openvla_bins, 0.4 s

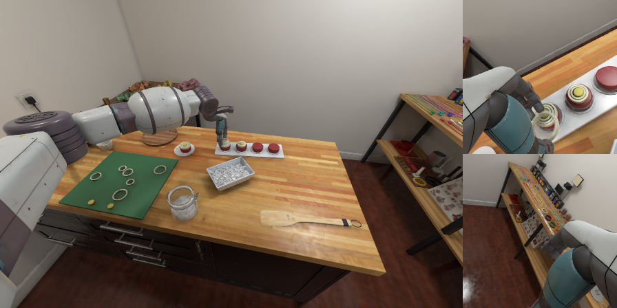R 644 67 254, 0 75 66, 85 -35 40, 119, tips 21 -14 152, 30 130 154, 6 130 155. L -47 -75 882, 7 85 53, -14 53 -83, 47, tips 21 -23 153, 30 -93 154, 6 -89 154. Base. Head 12 41. Camera 1525, 0 -75 -66

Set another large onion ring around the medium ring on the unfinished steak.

128 128 128 128 128 128 255 128 128 128 128 128 128 128 128 128 189 116 150 124 142 136 70 128 128 128 128 128 128 128 128 128 128 128 128 128 128
